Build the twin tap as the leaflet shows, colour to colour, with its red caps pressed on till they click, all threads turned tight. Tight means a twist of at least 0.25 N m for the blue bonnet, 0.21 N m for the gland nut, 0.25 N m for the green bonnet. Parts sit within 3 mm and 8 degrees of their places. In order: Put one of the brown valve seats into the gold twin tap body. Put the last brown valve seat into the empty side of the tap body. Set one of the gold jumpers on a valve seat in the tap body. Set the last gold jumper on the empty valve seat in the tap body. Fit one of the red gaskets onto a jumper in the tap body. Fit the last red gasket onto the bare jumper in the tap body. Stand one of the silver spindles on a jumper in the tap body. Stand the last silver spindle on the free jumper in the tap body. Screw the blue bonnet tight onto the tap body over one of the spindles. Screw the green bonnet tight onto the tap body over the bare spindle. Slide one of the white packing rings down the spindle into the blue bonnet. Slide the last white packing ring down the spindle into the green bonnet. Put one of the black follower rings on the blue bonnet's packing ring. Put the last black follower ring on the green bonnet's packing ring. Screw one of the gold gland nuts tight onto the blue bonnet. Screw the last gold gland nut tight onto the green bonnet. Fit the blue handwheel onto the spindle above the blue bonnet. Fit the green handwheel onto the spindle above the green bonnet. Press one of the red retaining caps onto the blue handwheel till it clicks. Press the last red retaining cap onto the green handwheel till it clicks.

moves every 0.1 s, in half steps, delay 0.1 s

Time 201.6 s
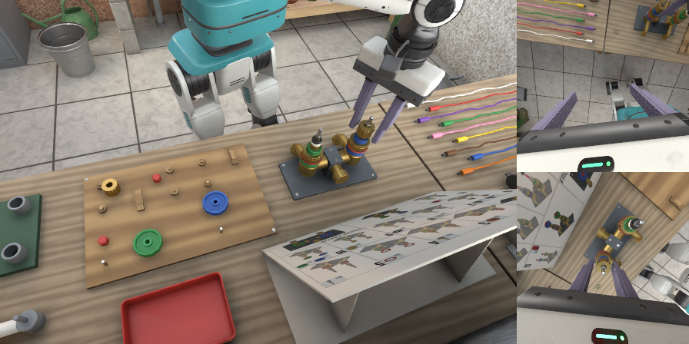C556 R556614355500600500423500564044e482544369 L575565437500600500418500443128e600519504

R500500500500392500500
R500500500500392500500
R499500502500392500500
R500500500500400500500
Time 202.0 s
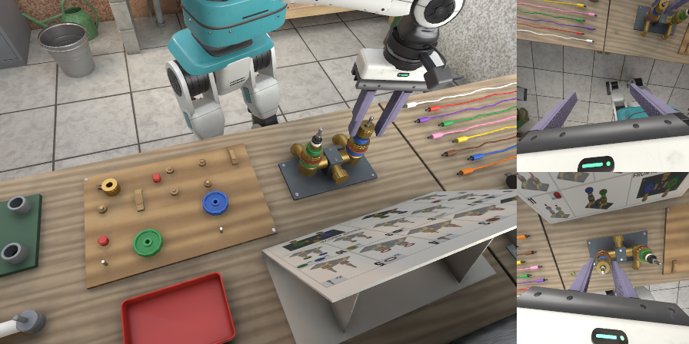C556 R556615355500600500401500488044e482546368 L575565437500600500418500443128e600519504

R500500500500438500500
R500500500499478502500
hold
hold
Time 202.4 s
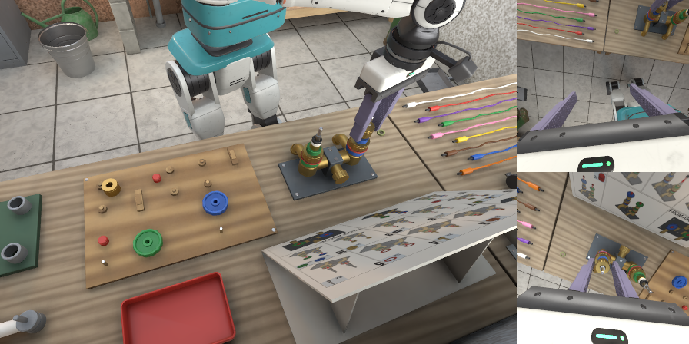C556 R556615355500600500417500444044e482548368 L574565437500600500418500443128e600519504

R500500500500500500460
R500500500500500500460
R500500500500500500460
R500500500500500500462
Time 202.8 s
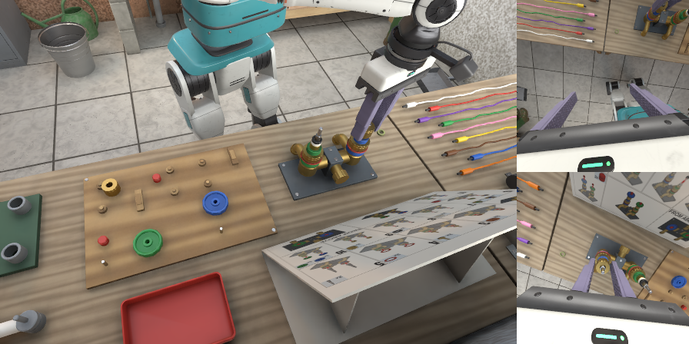C556 R556615355500600500418500443031e482548368 L575565437500600500418500443128e600519504

hold
hold
R500500500500508500500
R500500500500546500500
R500500500500586500500
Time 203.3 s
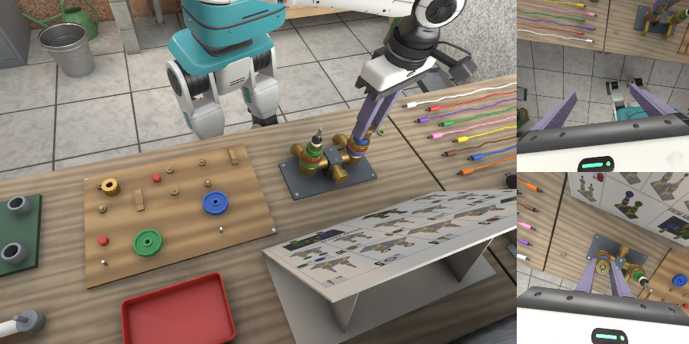C556 R556615355500600500414500449031e482548368 L575565437500600500418500443128e600519504

R500500500500604500500
R500500500500606500500e498486504
R502500501498606499500
R502500501498608499500
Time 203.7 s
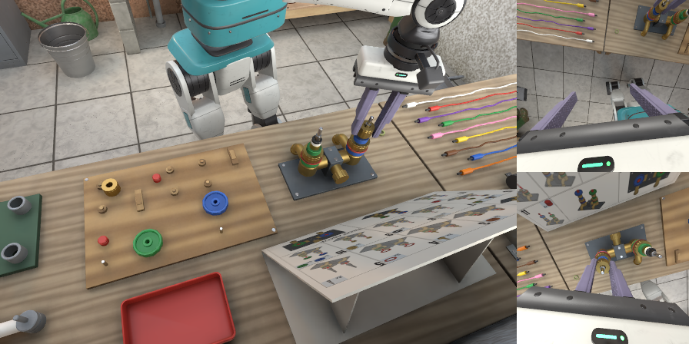C556 R556615355500600500403500522031e482546369 L574565437500600500418500443128e600519504

R502500501500608500500
R503500499500608500500
R503500499500608500500
R503500499500608500500
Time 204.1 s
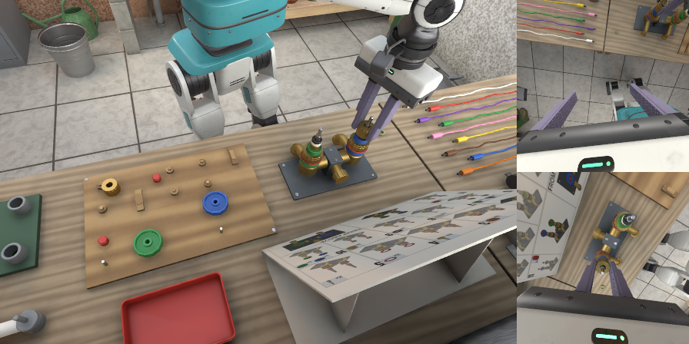C556 R556615355500600500449500586031e482544369 L574565437500600500418500443128e600519504

R503500499498608499500
R503500499498608499500
R503500499500608500500
R503500499500606500500e505484509
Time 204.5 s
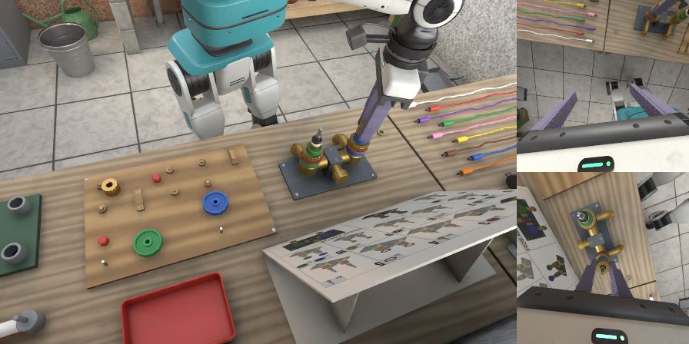C556 R556615355500600500527500596031e482543370 L574565437500600500418500443128e600519504

R503500497500606500500
R503500497500608500500
R503500497500608500500
R502500496500608500500
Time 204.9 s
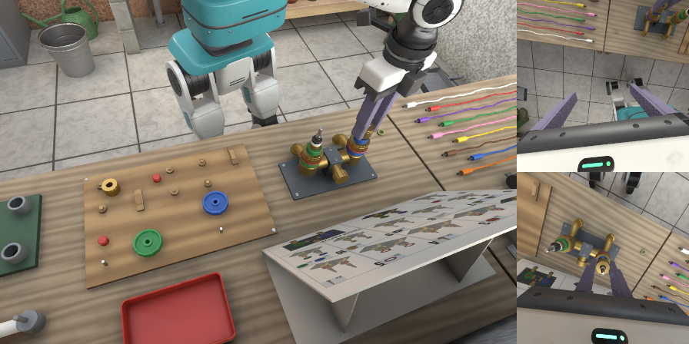C556 R556615355500600500588500548031e483540371 L574565437500600500418500443128e600519504

R502500496499608502500
R502500496499608502500
R502500496497608501500
R502500496499608502500
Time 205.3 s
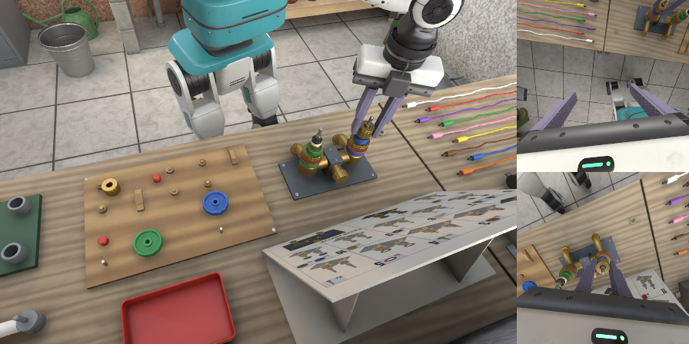C556 R556615355500600501595500470031e483538372 L574565437500600500418500443128e600519504

R502500496499608502500
R501500498499608502500
R499500497499608502500e507484514
R499500497499600502500
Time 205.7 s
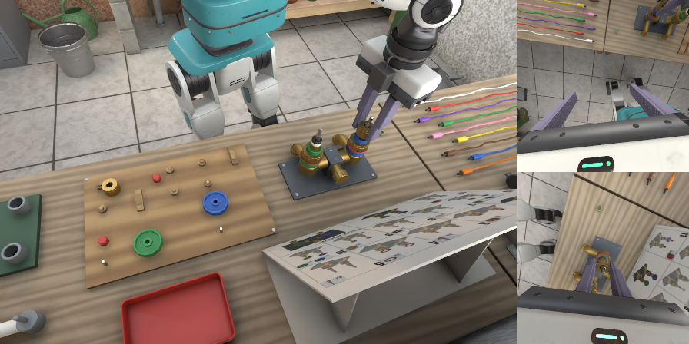C556 R556615355500600500544500410031e484536374 L574565437500600500418500443128e600519504

R499500497499562502500
R499500497499522502500
hold
hold
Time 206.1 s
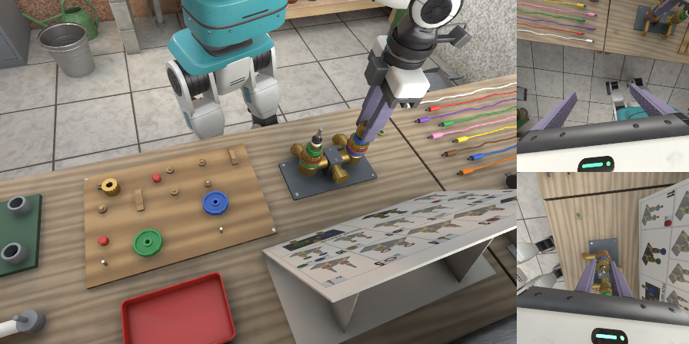C556 R556615355500600500507500400031e485534375 L574565437500600500418500443128e600519504

R499500497500500500513
hold
hold
hold
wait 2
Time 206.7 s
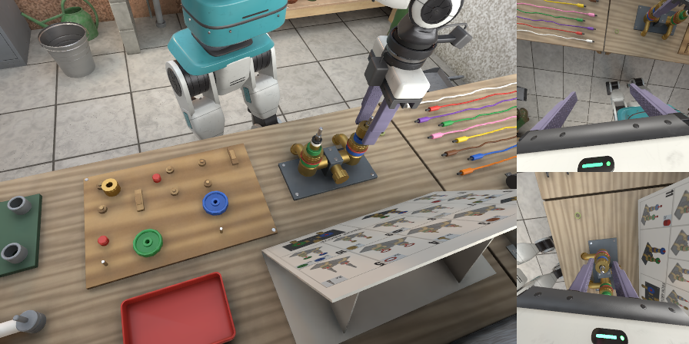C556 R556615355500600500507500400044e485534375 L575565437500600500418500443128e600519504

R499500502500492500500
R499500502500454500500
R500500500500414500500
R500502500499396502500
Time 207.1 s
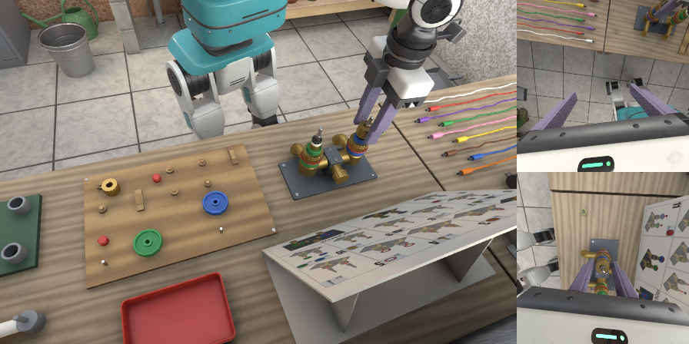C556 R556615355500600500530500405044e484534375 L575565437500600500418500443128e600519504

R500500500500394500500
R500500500500394500500
R500500500500392500500
R502500501500392500500
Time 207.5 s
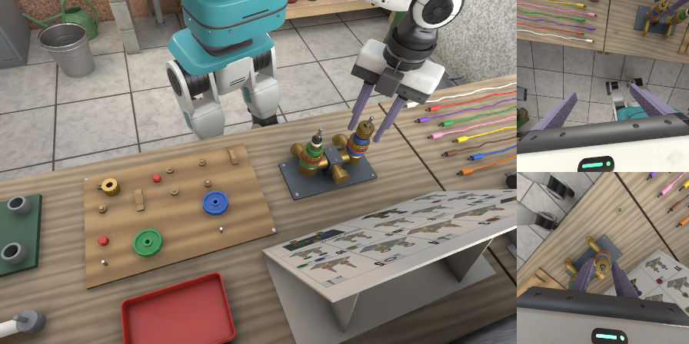C556 R556615355500600500589500455044e483537373 L574565437500600500418500443128e600519504

R500500500500394500500
R501500498500394500500
R500500500500392500500
R500500500500392500500
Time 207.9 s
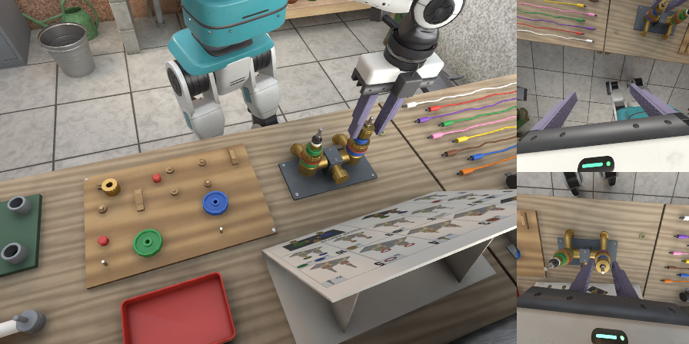C556 R556615355500600500594500533044e483540371 L574565437500600500418500443128e600519504

R500500500500392500500e499504497
R500500500500392500500
R502500501500392500500
R500500500500394500500
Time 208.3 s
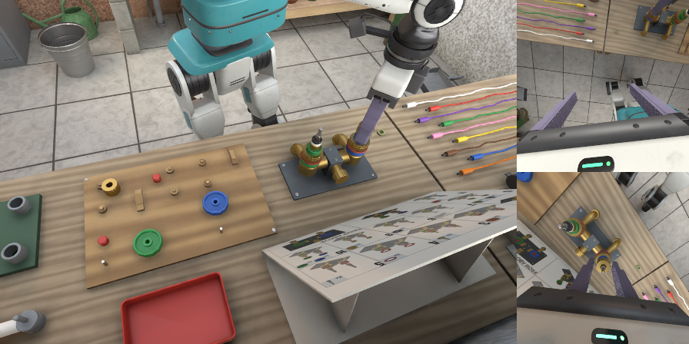C556 R556615355500600500541500591044e483542370 L575565437500600500418500443128e600519504

R500500500500394500500
R500500500500392500500
R500500500502392501500
R500500500502392501500
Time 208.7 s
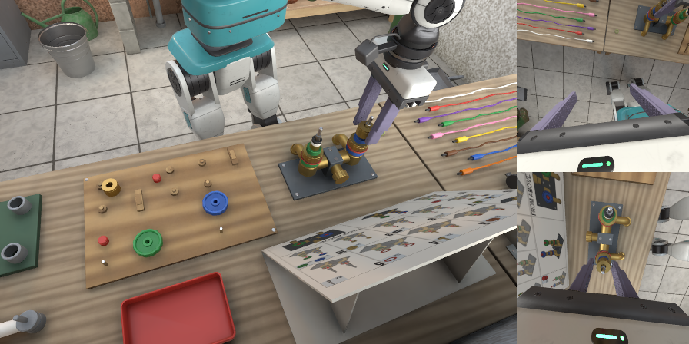C556 R556615355500600500463500593044e482544369 L574565437500600500418500443128e600519504

R500500500500392500500
R500500500500394500500
R500502500500394500500
R500502500500392500500e500500500
